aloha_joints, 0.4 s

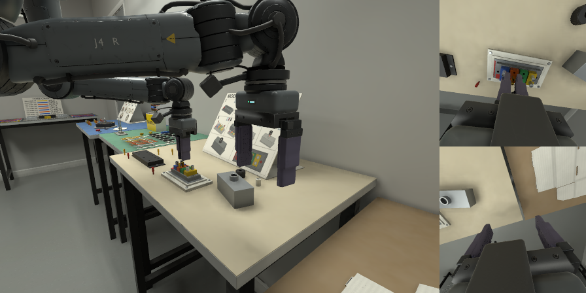R joints -21 -8 24 123 6 -101 -23, 268 -369 155, 0 0 -100, -14 -99 0, 94. L joints -3 1 -33 94 -27 -90 60, 327 15 76, 0 0 -100, 0 -100 0, 12. Torso joints 670. Base. Camera 2 -600 280, 59 77 -25, 79 -61 -2
[-0.049, 0.025, -0.574, 1.634, -0.468, -1.577, 1.047, 0.13, -0.367, -0.148, 0.417, 2.149, 0.102, -1.757, -0.400, 1.00, 0.670, 0.000, 0.000, 0.000]

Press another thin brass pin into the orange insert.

[-0.114, 0.003, -0.298, 1.728, -0.544, -1.624, 0.844, 0.22, -0.367, -0.148, 0.416, 2.149, 0.102, -1.757, -0.400, 1.00, 0.670, 0.000, 0.000, 0.000]
